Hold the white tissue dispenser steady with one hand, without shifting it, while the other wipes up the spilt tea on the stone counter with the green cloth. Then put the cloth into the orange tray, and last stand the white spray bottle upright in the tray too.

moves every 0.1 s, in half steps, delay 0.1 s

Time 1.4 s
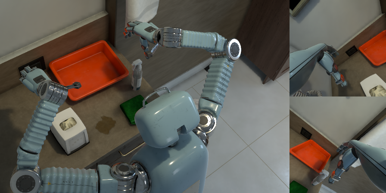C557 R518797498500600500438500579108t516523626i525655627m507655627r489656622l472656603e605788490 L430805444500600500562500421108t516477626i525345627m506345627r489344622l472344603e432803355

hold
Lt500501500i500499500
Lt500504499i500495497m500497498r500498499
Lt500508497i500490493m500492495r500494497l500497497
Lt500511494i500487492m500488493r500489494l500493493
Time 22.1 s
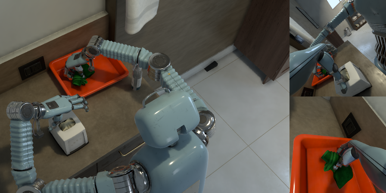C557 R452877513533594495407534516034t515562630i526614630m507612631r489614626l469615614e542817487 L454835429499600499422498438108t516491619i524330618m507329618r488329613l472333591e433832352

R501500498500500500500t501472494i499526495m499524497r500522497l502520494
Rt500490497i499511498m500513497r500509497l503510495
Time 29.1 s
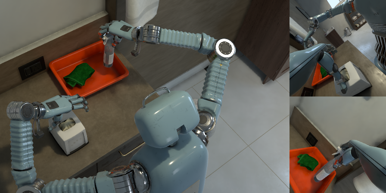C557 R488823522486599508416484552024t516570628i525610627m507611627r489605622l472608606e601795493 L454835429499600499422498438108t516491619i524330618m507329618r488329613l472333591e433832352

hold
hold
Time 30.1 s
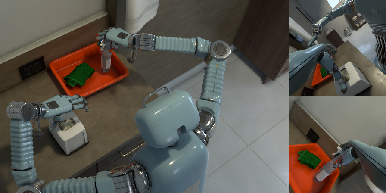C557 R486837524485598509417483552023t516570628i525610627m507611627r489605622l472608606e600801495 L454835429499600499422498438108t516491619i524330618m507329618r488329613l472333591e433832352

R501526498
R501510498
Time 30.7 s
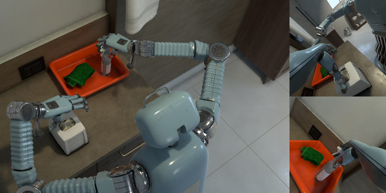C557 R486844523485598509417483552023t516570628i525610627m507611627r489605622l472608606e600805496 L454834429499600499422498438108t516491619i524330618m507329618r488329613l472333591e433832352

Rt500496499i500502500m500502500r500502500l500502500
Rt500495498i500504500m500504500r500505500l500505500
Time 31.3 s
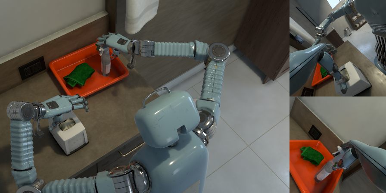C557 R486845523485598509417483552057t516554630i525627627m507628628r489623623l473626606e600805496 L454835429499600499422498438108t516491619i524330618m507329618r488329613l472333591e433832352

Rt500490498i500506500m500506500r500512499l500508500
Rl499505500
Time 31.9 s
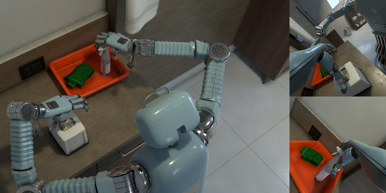C557 R486841523485598509416483552081t516540627i525638627m507638627r489639622l472642606e601802495 L454834429499600499422498438108t516491619i524330618m507329618r488329613l472333591e433832352

R509410491
R516416484
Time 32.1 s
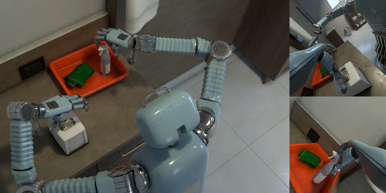C557 R486834523485598509417482552082t516540627i525638627m507638627r489639622l472642606e601799495 L454834429499600499422498438108t516491619i524330618m507329618r488329613l472333591e433832352

R532434467
R551458444
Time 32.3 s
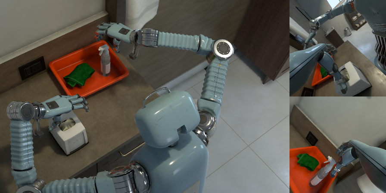C557 R489823521485598509417483552082t516540627i525638627m507638627r489639622l472642606e604794493 L454835429499600499422498438108t516491619i524330618m507329618r488329613l472333591e433832352

R562474432
R564480428
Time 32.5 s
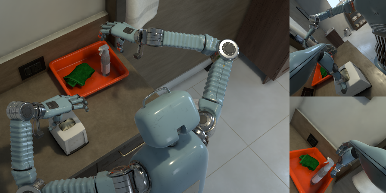C557 R495819514485598510417482552082t516540627i525638627m507638627r489639622l472642606e611792490 L454835429499600499422498438108t516491619i524330618m507329618r488329613l472333591e433832352

R554486438
R539492458
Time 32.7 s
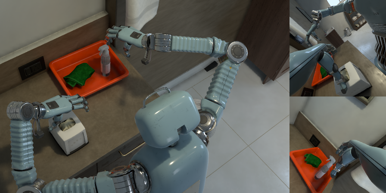C557 R502817506485598510417482552082t516540627i525638627m507638627r489639622l472642606e617791486 L454835429499600499422498438108t516491619i524330618m507329618r488329613l472333591e433832352

R522496476
hold
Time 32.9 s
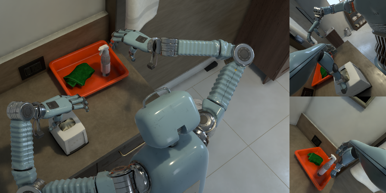C557 R506816502485598510417482552082t516540627i525638627m507638627r489639622l472642606e620790484 L454834429499600499422498438108t516491619i524330618m507329618r488329613l472333591e433832352

hold
R500498500
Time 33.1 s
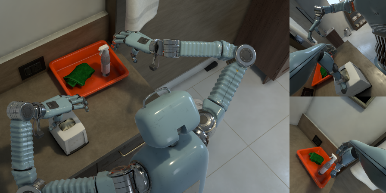C557 R506816502485598510417482552082t516540627i525638627m507638627r489639622l472642606e620790484 L454834429499600499422498438108t516491619i524330618m507329618r488329613l472333591e433832352

hold
hold
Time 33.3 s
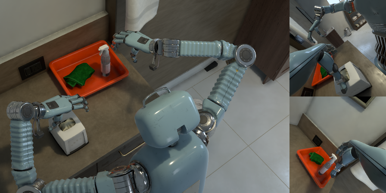C557 R506816502485598509417483552082t516540627i525638627m507638627r489639622l472642606e620790484 L454835429499600499422498438108t516491619i524330618m507329618r488329613l472333591e433832352

hold
hold
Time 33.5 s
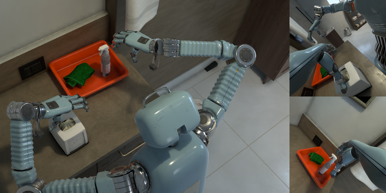C557 R506816502485598509417483552082t516540627i525638627m507638627r489639622l472642606e620790484 L454834429499600499422498438108t516491619i524330618m507329618r488329613l472333591e433832352

hold
hold
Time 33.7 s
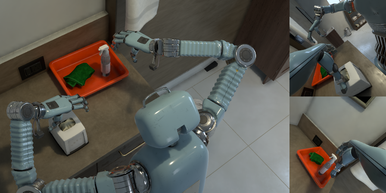C557 R506816502485598509417483552082t516540627i525638627m507638627r489639622l472642606e620790484 L454834429499600499422498438108t516491619i524330618m507329618r488329613l472333591e433832352

hold
hold
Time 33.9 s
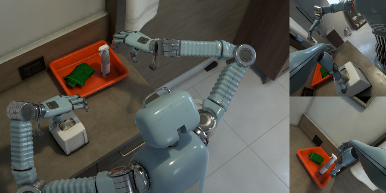C557 R506816502485598509417483552082t516540627i525638627m507638627r489639622l472642606e620790484 L454834429499600499422498438108t516491619i524330618m507329618r488329613l472333591e433832352

hold
hold
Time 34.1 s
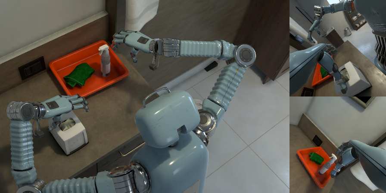C557 R506816502485598509417483552082t516540627i525638627m507638627r489639622l472642606e620790484 L454834429499600499422498438108t516491619i524330618m507329618r488329613l472333591e433832352

hold
hold
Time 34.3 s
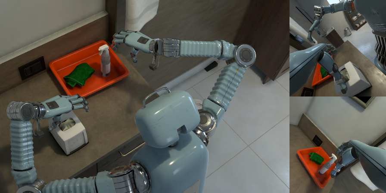C557 R506816502485598509417483552082t516540627i525638627m507638627r489639622l472642606e620790484 L454834429499600499422498438108t516491619i524330618m507329618r488329613l472333591e433832352

hold
hold
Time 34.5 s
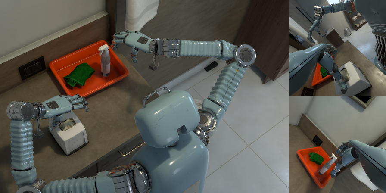C557 R506816502485598509417483552082t516540627i525638627m507638627r489639622l472642606e620790484 L454834429499600499422498438108t516491619i524330618m507329618r488329613l472333591e433832352

done
